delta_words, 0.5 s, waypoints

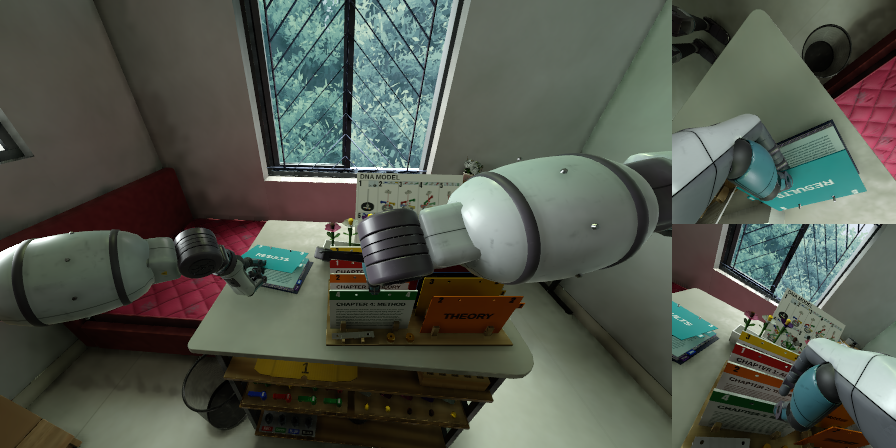R 92 387 366, 3 99 10, 29 -10 95, 2, tips 21 42 153, 24 74 155, 9 55 93. L -234 492 532, 28 34 90, -15 -91 39, 0, tips 22 -50 153, 25 -65 155, 9 -56 78. Base. Head 0 32. Camera 573, 0 53 85, 100 0 0

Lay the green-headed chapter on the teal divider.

R down 13 away 2 close 1t501500500i500501500m500500500 L down 11t505479492i504522490m500500500 B500500500 E500501
